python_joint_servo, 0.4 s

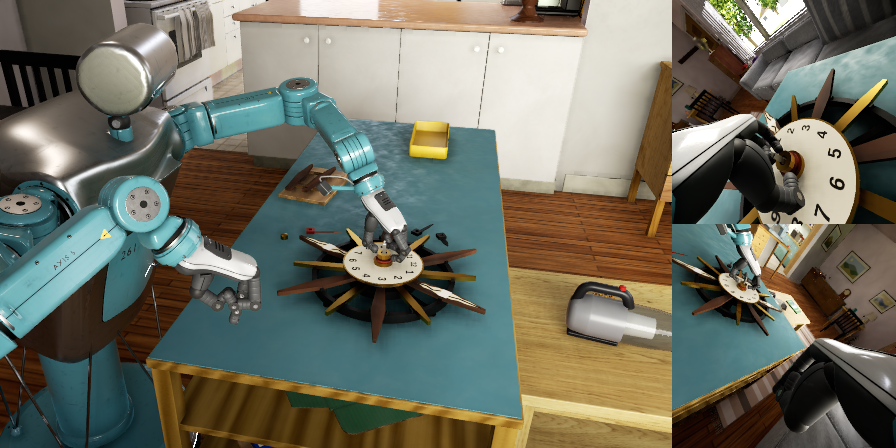R joints 102 76 -49 134 88 -82 32, 499 -264 162, 0 0 -100, 91 42 0, 0, tips 21 44 80, 17 48 125, 6 43 74. L joints 125 39 -102 98 76 -52 36, 667 122 55, -1 1 -100, -86 51 1, 20, tips 17 -22 107, 17 -72 108, 6 -44 74. Torso joints 50. Base. Camera 772 -872 655, -18 87 -47, 98 21 1
right.servo_j([1.782, 1.329, -0.861, 2.332, 1.540, -1.425, 0.567])
right.gripper.move(0.000)
right.move_thumb(0.021, 0.044, 0.080)
right.move_index(0.017, 0.048, 0.125)
right.move_middle(0.006, 0.043, 0.074)
left.servo_j([2.173, 0.675, -1.788, 1.716, 1.330, -0.902, 0.630])
left.gripper.move(0.020)
left.move_thumb(0.017, -0.022, 0.107)
left.move_index(0.017, -0.072, 0.108)
left.move_middle(0.006, -0.044, 0.074)
torso.move(0.050)
base.move(0.000, 0.000, 0.000)

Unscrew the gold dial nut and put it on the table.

right.servo_j([1.782, 1.328, -0.862, 2.331, 1.538, -1.425, 0.566])
right.move_thumb(0.022, 0.045, 0.081)
right.move_middle(0.006, 0.044, 0.074)
left.servo_j([1.957, 0.617, -1.485, 1.378, 1.847, -1.067, -0.554])
left.move_thumb(0.017, -0.022, 0.106)
left.move_index(0.016, -0.072, 0.108)
